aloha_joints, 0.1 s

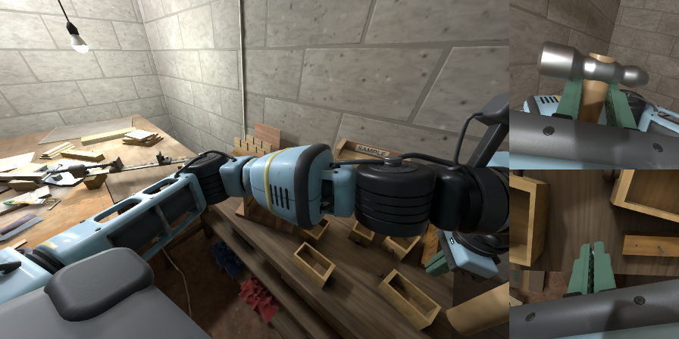R joints 117 35 -100 76 95 -79 129, 603 -233 880, 0 7 -100, 100 1 0, 3. L joints 109 10 -73 107 6 -17 -103, 434 -212 1243, 19 -95 24, -98 -20 1, 25. Torso joints 407. Base. Head 31 35. Camera 189 45 1330, 71 42 -57, 51 -86 0
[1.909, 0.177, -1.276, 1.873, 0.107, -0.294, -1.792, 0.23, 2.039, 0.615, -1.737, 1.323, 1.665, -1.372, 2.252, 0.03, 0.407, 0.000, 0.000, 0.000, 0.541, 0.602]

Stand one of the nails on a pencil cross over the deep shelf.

[1.911, 0.176, -1.275, 1.873, 0.107, -0.294, -1.792, 0.00, 2.038, 0.597, -1.767, 1.354, 1.617, -1.383, 2.310, 0.00, 0.407, 0.000, 0.000, 0.000, 0.540, 0.602]
